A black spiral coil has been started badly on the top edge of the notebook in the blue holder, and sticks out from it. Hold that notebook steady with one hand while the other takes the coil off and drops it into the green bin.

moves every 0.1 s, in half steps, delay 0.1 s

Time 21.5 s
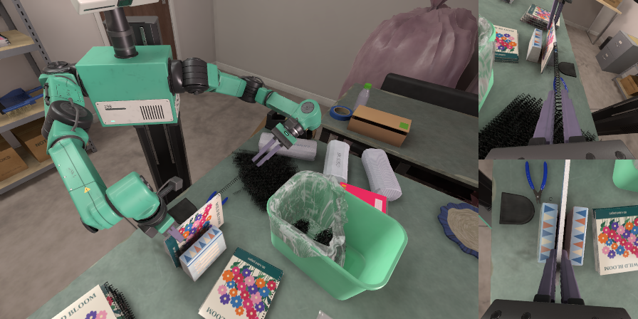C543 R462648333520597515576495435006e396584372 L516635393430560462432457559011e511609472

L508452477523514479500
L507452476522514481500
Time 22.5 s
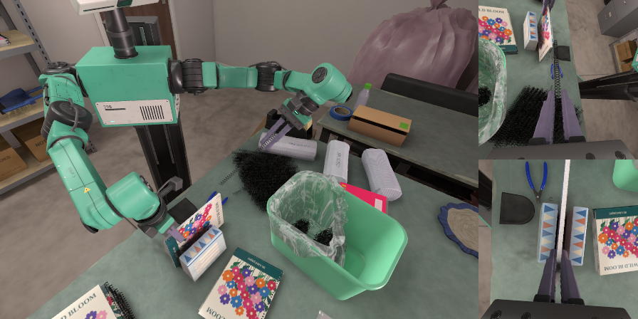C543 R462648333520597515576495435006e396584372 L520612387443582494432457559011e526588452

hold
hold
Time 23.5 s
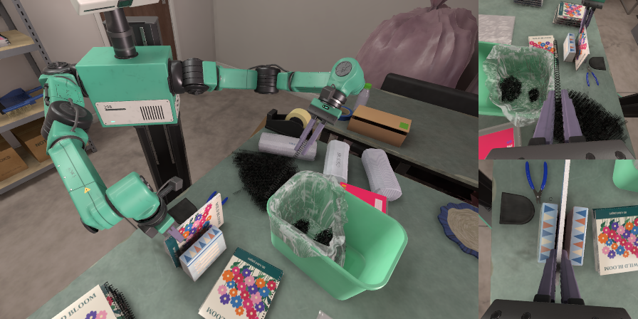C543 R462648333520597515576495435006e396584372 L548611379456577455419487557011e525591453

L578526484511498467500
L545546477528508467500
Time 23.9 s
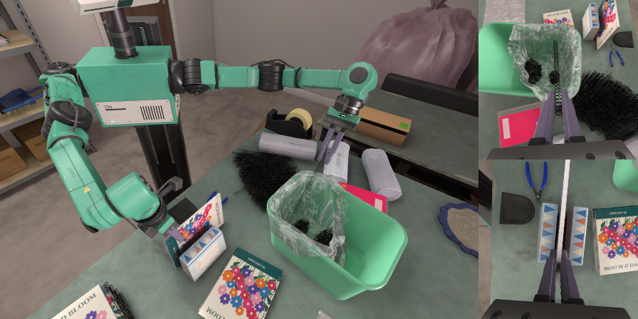C543 R462648333520597515576495435006e396584372 L562618374474590465419499558011e527584444

L481542457535508467500
L478534462531502465500
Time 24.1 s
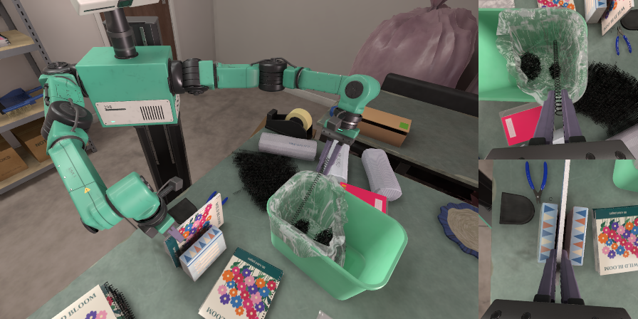C543 R462648333519597516576495435006e396584372 L561623369484596479422500562011e527580439

L484530475525496468500e494478474
L494528490518492476500e495482484
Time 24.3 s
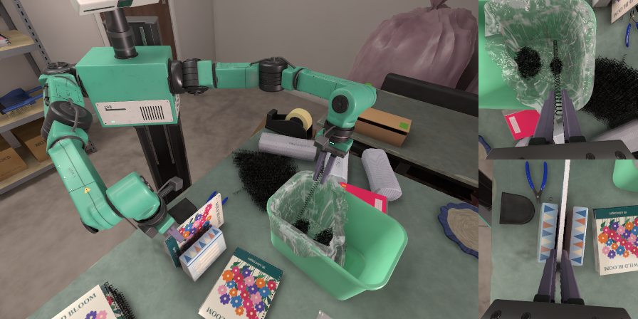C543 R462648333519597516576495435006e396584372 L559627365496600491422503562011e527578435

L498520499512492484500e497488489
L497516501509496489500
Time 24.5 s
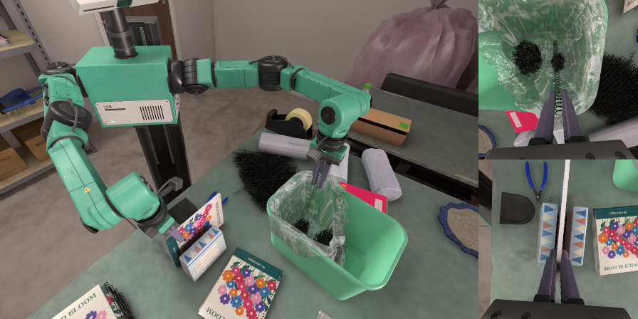C543 R462648333519597516576495435006e396584372 L559630365505600497420506560011e527576433

L499506502504498493500
L497500501
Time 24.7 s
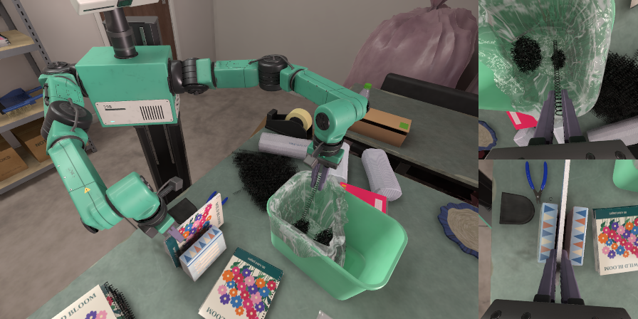C543 R462648333519597516576495435006e396584372 L559632365509600500420507559011e527575432

L497498501
hold
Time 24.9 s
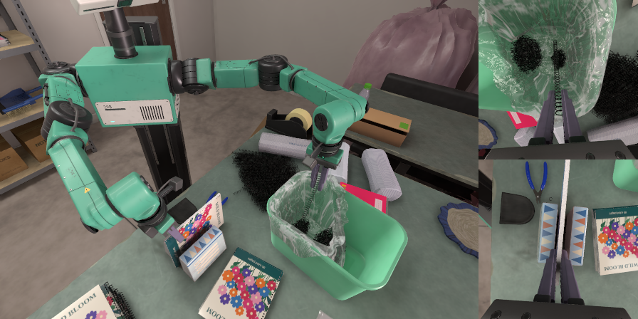C543 R462648333519597516576495435006e396584372 L559632365509600500420507559011e527575432

L497498501500500500525
hold
hold
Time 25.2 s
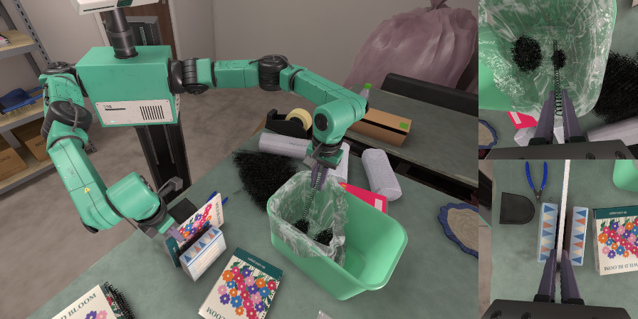C543 R462648333519597516576495435006e396584372 L559632365509600500419507559019e527575432

hold
hold
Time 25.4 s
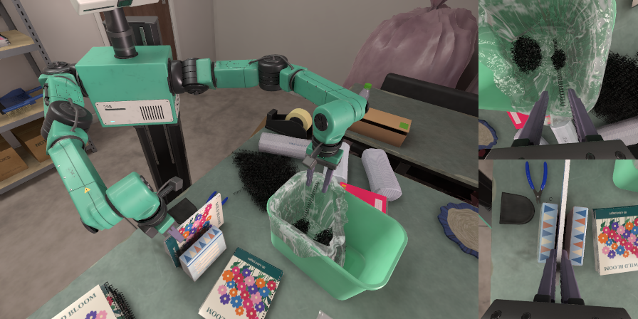C543 R462648333519597516576495435006e396584372 L558632365509600500419507559036e527575432

hold
L499496502
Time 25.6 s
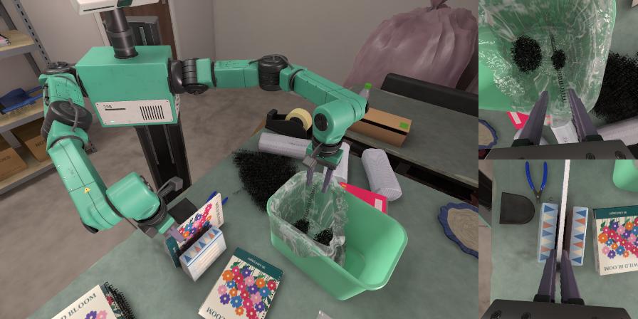C543 R462648333519597516576495435006e396584372 L558632365509600500420507559036e527575432

L499488502
R498504503500500500528 L497478501
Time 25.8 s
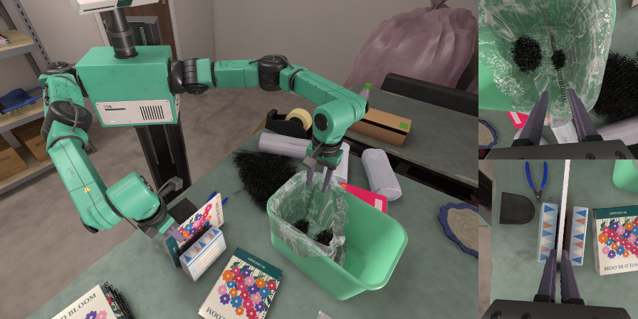C543 R462648333519597516576495435006e396584372 L559631365509600500419507559036e527575432

L496458500
R496502503 L495438502
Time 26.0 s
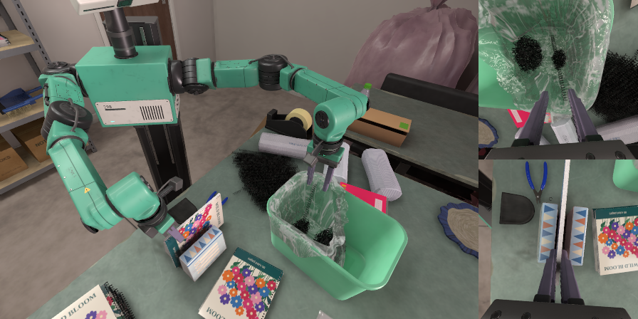C543 R462648333519597516576495435006e397584373 L559629364509600500419507559036e526574432

R495488502 L494426503
R490472501 L493422505
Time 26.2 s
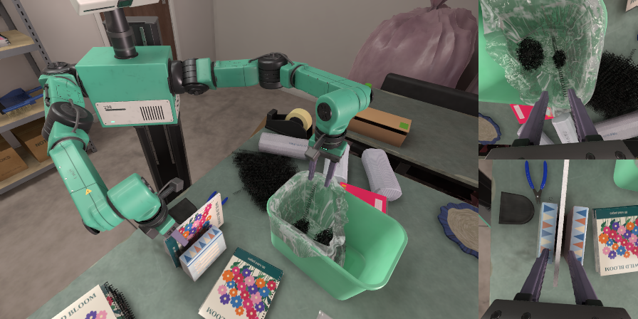C543 R462649333519597516576495435034e397584373 L558623364509600500419507559036e526572431

R485446498 L494428503
R482424492 L495438502
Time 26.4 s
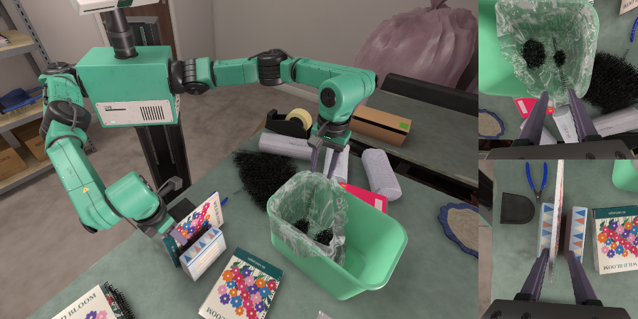C543 R462646333519597516576495435034e396582372 L558615364509600500420507559036e526570430

R479414488 L495452502
R480418491 L496464503
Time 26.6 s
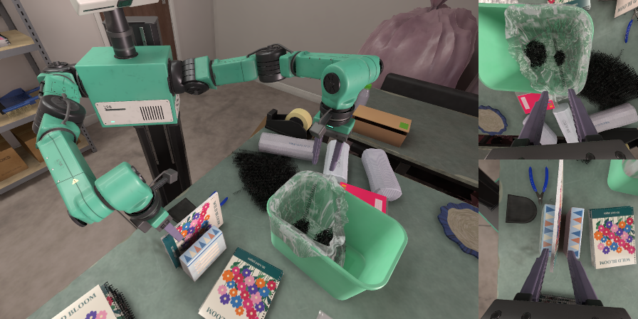C543 R460638331519597515576495435034e395578372 L558608364509600500420507559036e525567429

R484436496 L496474503
R488458500 L498484503
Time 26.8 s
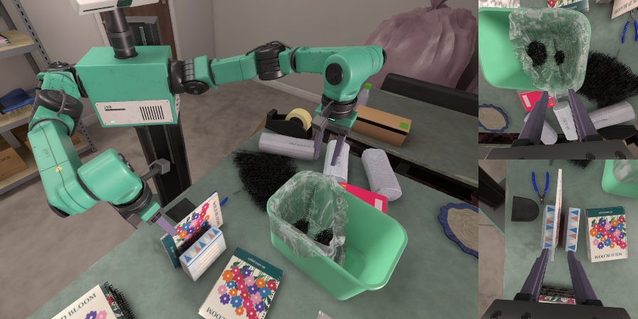C543 R458629330520597515576495435034e395575372 L557604364509600500420507559036e524565428

R492480502
hold
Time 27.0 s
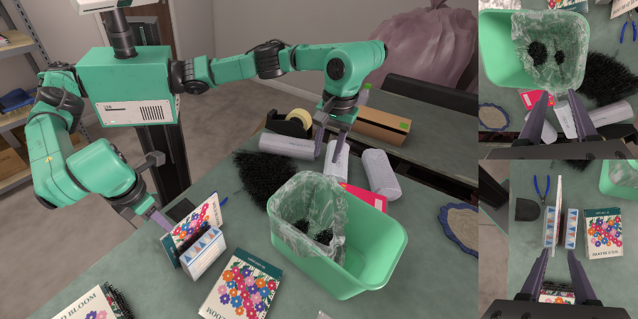C543 R457624329519597515576495435034e396574373 L557602364509600500419507559036e524564427

L496498503
hold
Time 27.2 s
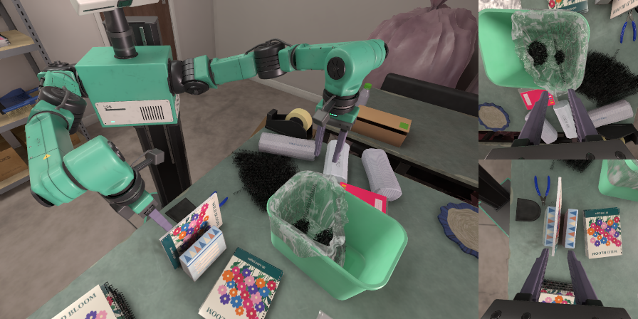C543 R457623329519597516576495435034e396574373 L557602364509600500419507559036e523564427

L496498503
R494498506
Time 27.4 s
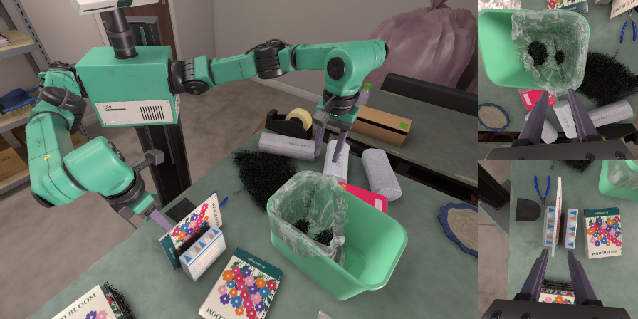C543 R457623329519597516576495435034e396574373 L557602364509600500420507559036e523564427

hold
L495498504
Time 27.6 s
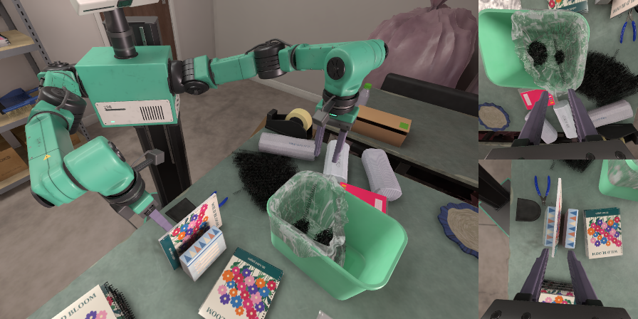C543 R457623329519597516576495435034e396574373 L557602364509600500420507559036e523564427

hold
hold
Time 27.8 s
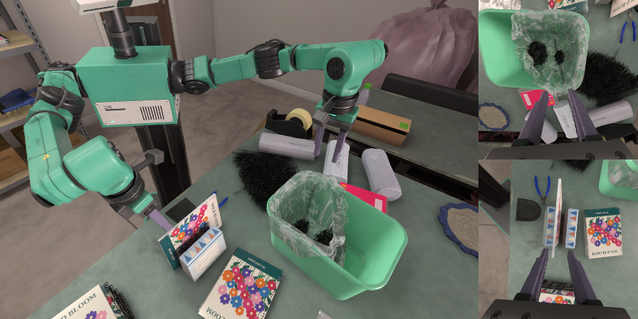C543 R457623329519597516576495435034e396574373 L557602364509600500420507559036e524564427

hold
hold
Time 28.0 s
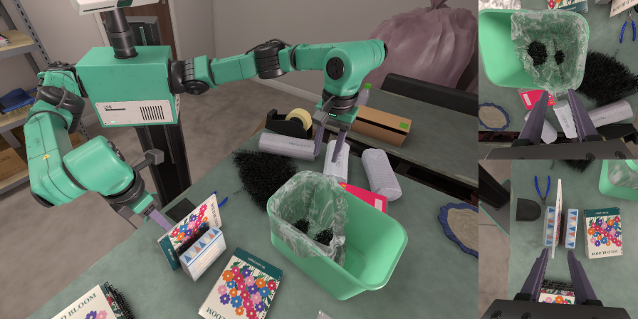C543 R457623329519597516576495435034e396574373 L557602365509600500420507559036e524564428

hold
hold
